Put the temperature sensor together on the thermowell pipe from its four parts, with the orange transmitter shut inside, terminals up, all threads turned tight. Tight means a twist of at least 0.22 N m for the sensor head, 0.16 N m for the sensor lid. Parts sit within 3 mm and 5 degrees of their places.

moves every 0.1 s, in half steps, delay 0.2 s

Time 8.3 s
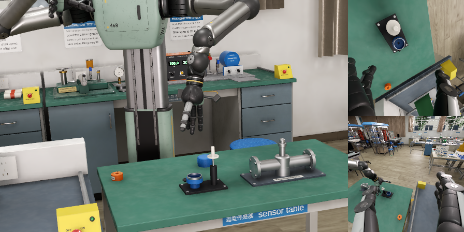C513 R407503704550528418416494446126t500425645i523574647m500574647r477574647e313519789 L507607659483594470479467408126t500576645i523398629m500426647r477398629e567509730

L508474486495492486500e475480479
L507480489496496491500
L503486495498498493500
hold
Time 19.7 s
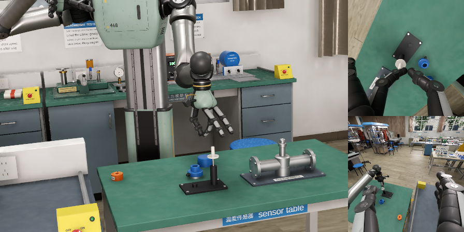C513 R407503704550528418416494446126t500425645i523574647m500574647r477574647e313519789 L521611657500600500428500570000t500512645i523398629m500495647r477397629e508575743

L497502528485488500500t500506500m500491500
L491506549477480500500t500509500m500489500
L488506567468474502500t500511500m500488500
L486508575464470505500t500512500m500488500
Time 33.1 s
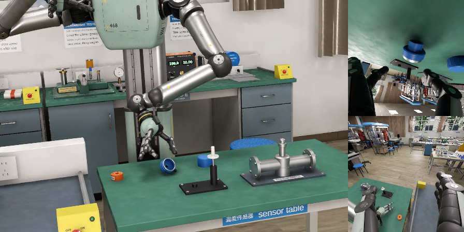C513 R407503704550528418416494446126t500425645i523574647m500574647r477574647e313519789 L485638695539571441572515567077t500548645i523402633m500453647r477400631e542566742

L510480501494520544500i500497497
L510482501498520545500i500498498
L511482499504520547500
L511482497510520546500e579446546
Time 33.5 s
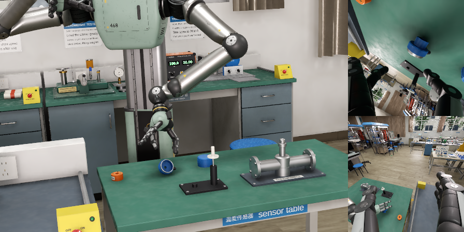C513 R407503704550528418416494446126t500425645i523574647m500574647r477574647e313519789 L486633694502573432571547553077t500548645i523401632m500453647r477397629e560543735

L513484497517522544500e570442546
L512486493522522543500i500497498e555442535
L515488490527520538500
L516490488532520534500i500496496
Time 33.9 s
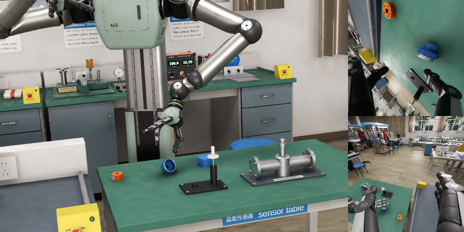C513 R408503704550528418416493446126t500425645i523574647m500574647r477574647e313519789 L487629693468575442560564548078t500548645i523402633m500453647r477397629e575531745

L516494486538522529500i500497497
L517496484541522524500
L517500482545520518500
L513506481547520511500
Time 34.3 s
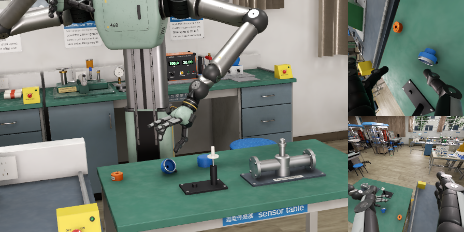C513 R407503704550528418416494446126t500425645i523574647m500574647r477574647e313519789 L490628691446576464554564555078t500548645i523398630m500453647r477397629e578525747

L513510483547520502500
L509512484546518498500
L507514483546518490500
L506516487544520483500
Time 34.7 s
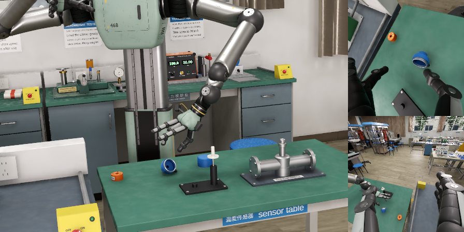C513 R408503704550528418416493446126t500425645i523574647m500574647r477574647e313519789 L493630688438578500559547566078t500548645i523398629m500453647r477397629e573524739

L504518486542520476500
L501520490534518472500
L498518491524514473500
L497518495516510479500
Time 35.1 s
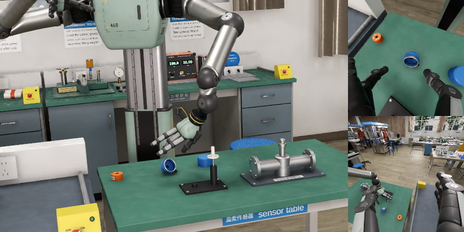C513 R408503704550529418416493446126t500425645i523574647m500574647r477574647e313519789 L494635686450580534572517568078t500548645i523398629m500453647r477397629e551526722

L498510499508506488500
hold
hold
hold
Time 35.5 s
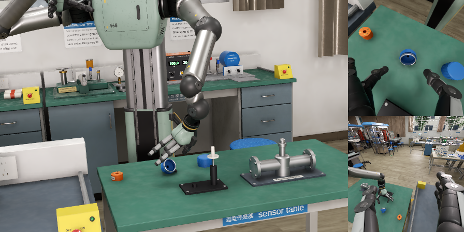C513 R407503704550528418416494446126t500425645i523574647m500574647r477574647e313519789 L494638685462581545577500564078t500548645i523398629m500453647r477397629e530529713

hold
hold
hold
hold
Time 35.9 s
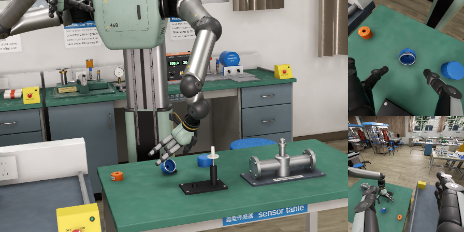C513 R407503704550528418416493446126t500425645i523574647m500574647r477574647e313519789 L494638685462581545577500564078t500548645i523398629m500453647r477397629e530529713

hold
hold
hold
L494514515503500503500
L485530525507500506500e472528503
